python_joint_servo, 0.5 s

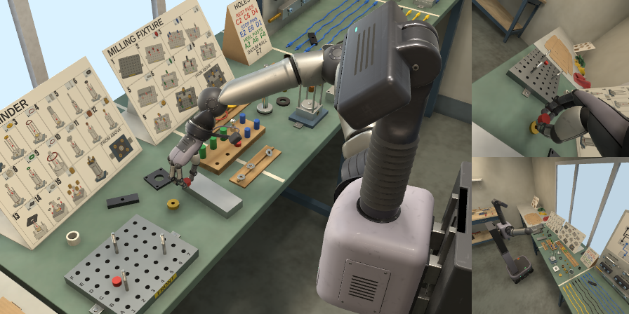R joints 132 61 35 101 -46 -42 -48, 493 -204 943, 0 -1 -100, 50 86 -1, 12, tips 12 27 104, 21 51 105, 5 51 105, -8 36 47. Torso joints 754. Base. Camera 54 645 1819, 26 -72 -65, -94 -34 -1
arm.servo_j([2.310, 1.071, 0.606, 1.770, -0.806, -0.732, -0.838])
arm.gripper.move(0.012)
arm.move_thumb(0.012, 0.027, 0.104)
arm.move_index(0.021, 0.051, 0.105)
arm.move_middle(0.005, 0.051, 0.105)
arm.move_ring(-0.008, 0.036, 0.047)
torso.move(0.754)
base.move(0.000, 0.000, 0.000)

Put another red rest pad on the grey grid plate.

arm.servo_j([2.177, 0.657, 0.668, 1.802, -0.814, -0.412, -0.510])
arm.gripper.move(0.000)
arm.move_thumb(0.014, 0.040, 0.100)
arm.move_index(0.019, 0.043, 0.102)
arm.move_middle(0.005, 0.046, 0.103)
